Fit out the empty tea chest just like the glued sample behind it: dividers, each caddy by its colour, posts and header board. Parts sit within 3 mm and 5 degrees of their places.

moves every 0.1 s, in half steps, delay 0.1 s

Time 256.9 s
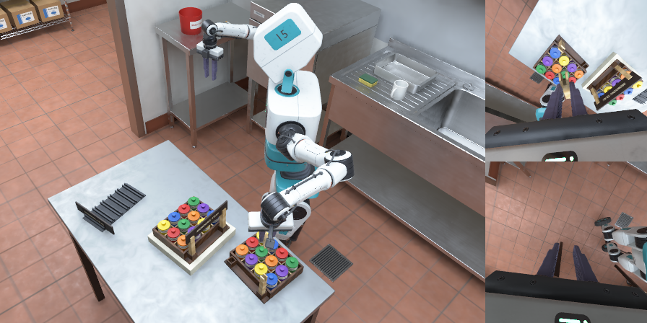C543 R476790710500600500583500444034e541745741 L533778456500596530400500498017e588723486

L489518505483540503500
L487520505481546504500
L487520505479548505500
L485522504480548508500
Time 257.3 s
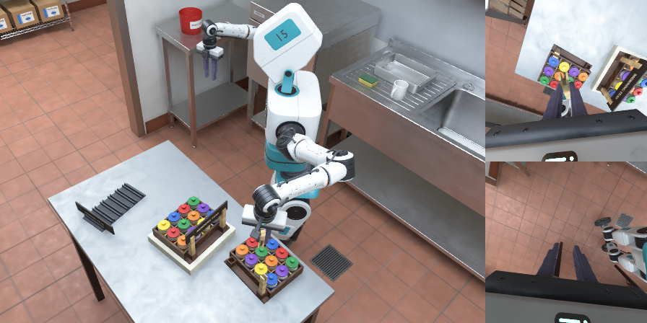C543 R476790710500600500583500444034e541745741 L531782456505598517403500526017e590724486

L483522503482546509500
L482522505482546512500
L481520507484546513500
L482520509485548514500
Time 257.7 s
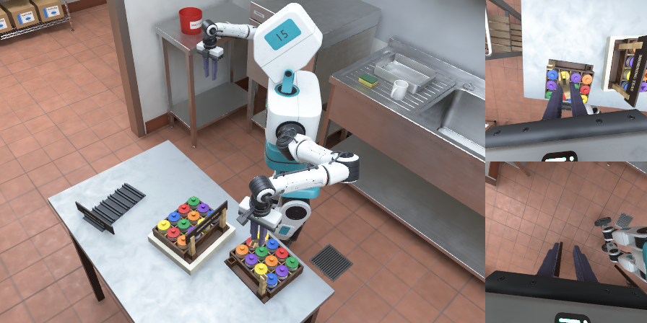C543 R476790710500600500583500444034e541745741 L527787457501600501419500559017e595727487

L480520508487548515500
L480520508488546518500
L479520510488546518500
L478520512490548518500
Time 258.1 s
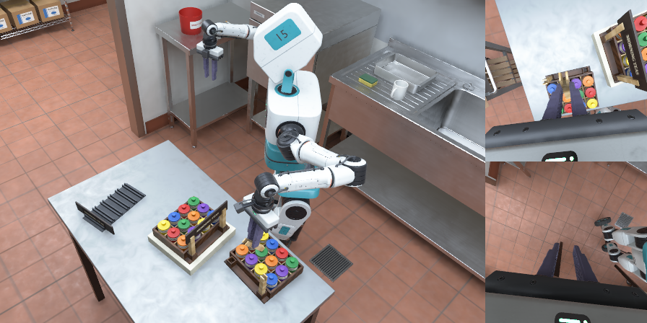C543 R476790710500600500583500444034e541745741 L523791459488599492445500583017e602733489

L479520513492548519500
L479518513494546520500
L478518514495546521500
L478518514498548521500
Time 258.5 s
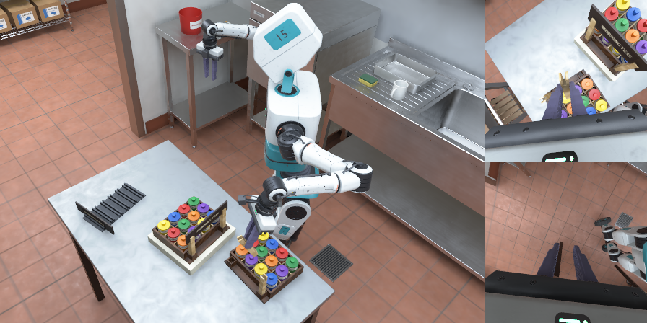C543 R476790710500600500583500444034e541745741 L518796462471595493478500598017e608741490

L479518517500548522500
L480518518503548521500
L480518518503548521500
L482518519504546519500
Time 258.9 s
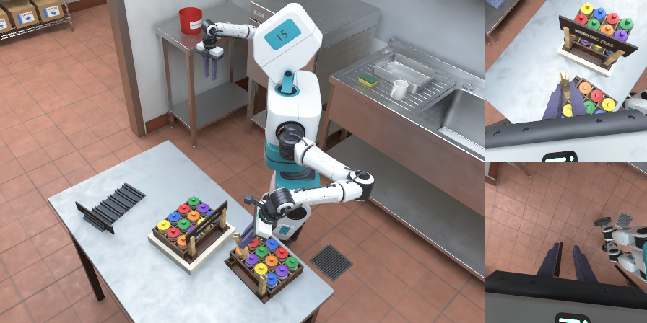C543 R476790710500600500583500444034e541745741 L514800465455589507514499599017e612752491

L482518519507546519500
L484518520508548520500
L485518522509548518500
L488520521510546517500
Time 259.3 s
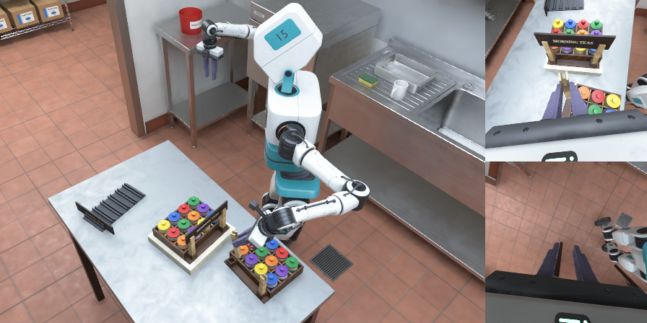C543 R476790710500600500583500444034e541745741 L510804470448581528548500588017e608762488

L489524519512544515500
L491538513509534511500
L494550508506522506500
L498546506
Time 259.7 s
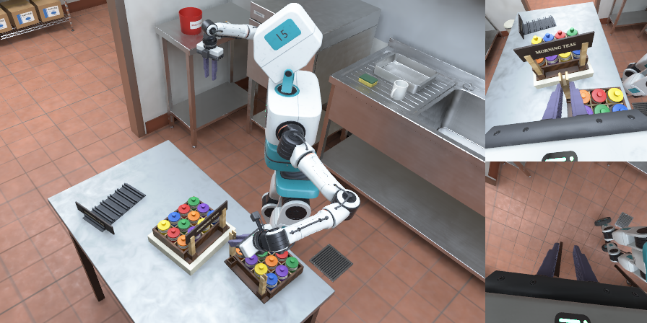C543 R476790710500600500583500444034e541745741 L507810474452572551573500568017e600767483

L501534503500502500500
L500518500
hold
hold
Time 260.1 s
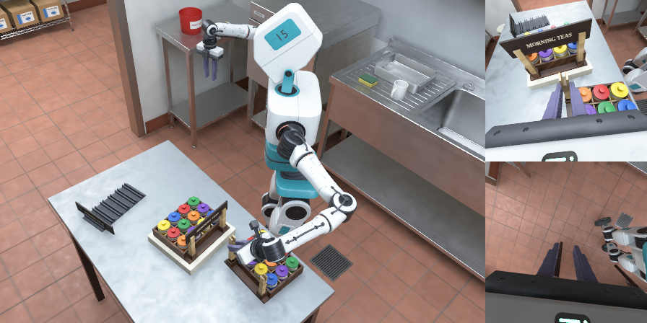C543 R476790710500600500583500444034e541745741 L507817475454571554576500565017e599769482

hold
L501504498498500499500
L501508498
L500512500498502499500
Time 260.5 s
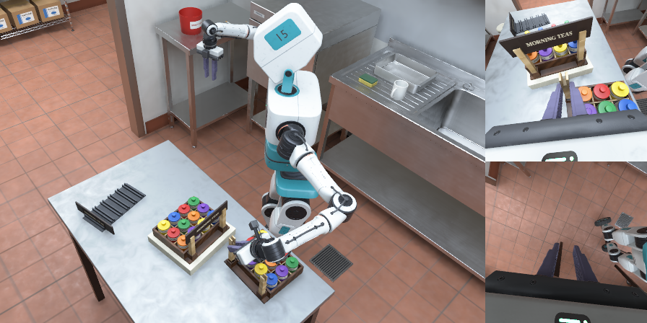C543 R476790710500600500583500444034e541745741 L507818474454571553576500565017e599769482

L500512500
L500512500
L500512500
L500510500
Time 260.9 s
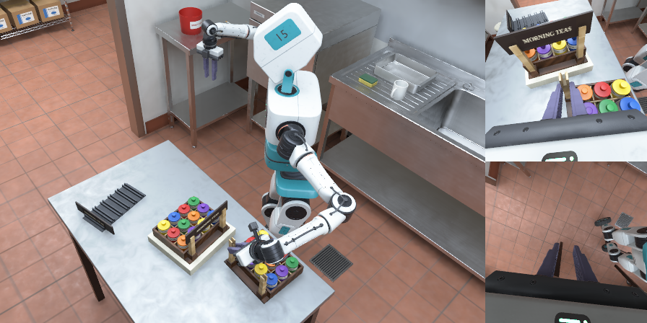C543 R476790710500600500583500444034e541745741 L507821474455572553577500564017e599769482

L501510498
hold
hold
hold
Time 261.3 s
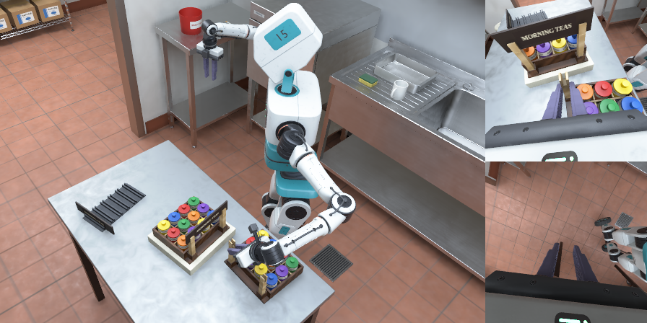C543 R476790710500600500583500444034e541745741 L507822474455571553576500565017e598770482

L500512500
L500524500
L501524498
L501520498500500500517
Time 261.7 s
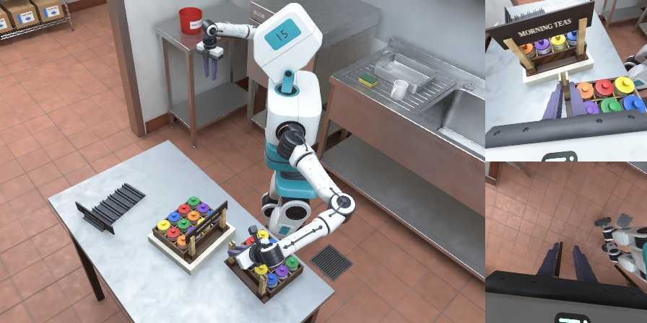C543 R476790710500600500583500444034e541745741 L507825474455571554576500564017e598770482

hold
hold
hold
hold
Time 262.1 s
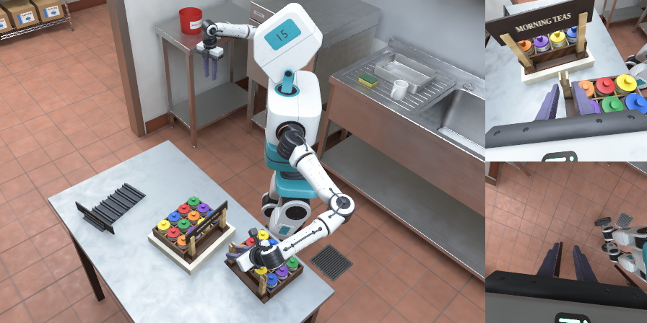C543 R476790710500600500583500444034e541745741 L507827474455571554576500564034e598771482

hold
L499484502
L499464502
L500440500
L500420500
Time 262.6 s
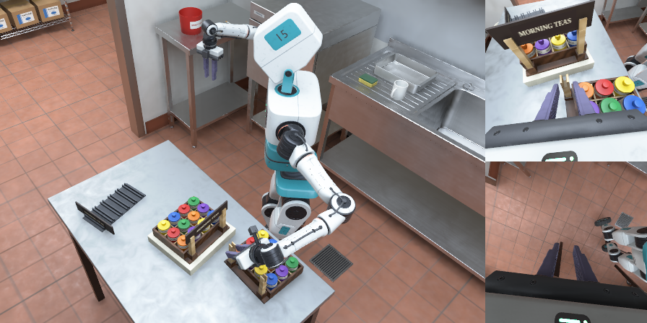C543 R476790710500600500583500444034e541745741 L507824474455572553576500564034e598770482

L496404502498500499500e499484497
L487396505497500498500e485484490
L465412513493500493500
L441436520486500488500
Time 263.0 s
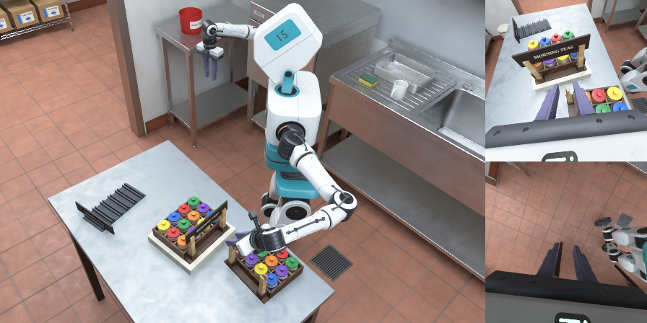C543 R476790710500600500583500444034e541745741 L506804475455573552576501565034e598766481

L415460529481500482500
L398474537476500479500
L395482548474500478500
L402484559472498477500
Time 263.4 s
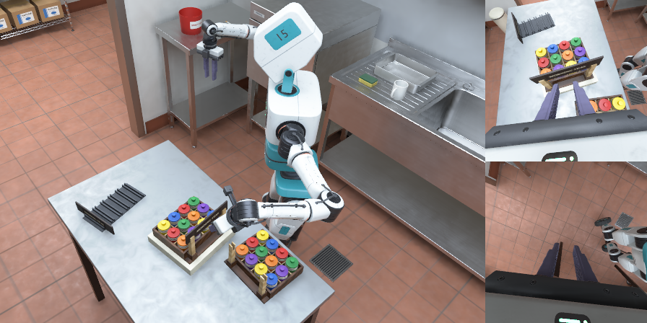C543 R476790710500600500583500444034e541745741 L489793481465585541576500565034e581759474

L417488577471498475500
L433492592471500475500
L450496599471500478500
L463498601473498479500
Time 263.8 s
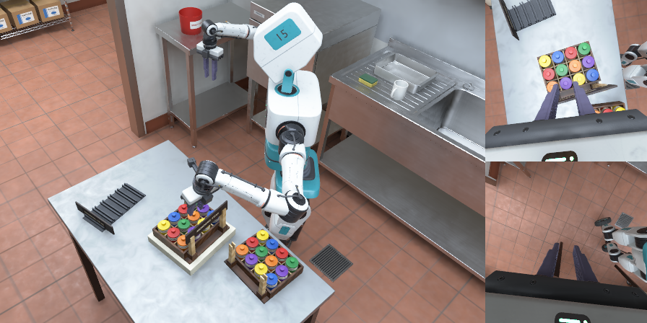C543 R476790710500600500583500444034e541745741 L471790497483596521576499565034e550757472

L476498590479498481500e389490539
L481498574482500483500e415486537
L487500552488500489500e441484530
L492500533492500494500e464482521
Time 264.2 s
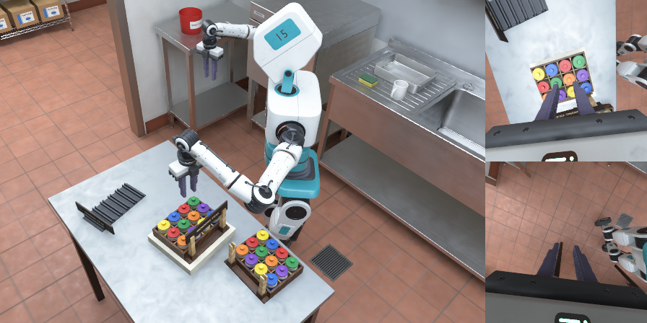C543 R476790710500600500583500444034e541745741 L464790516497600504575500566034e525755480

L496500517
hold
hold
hold
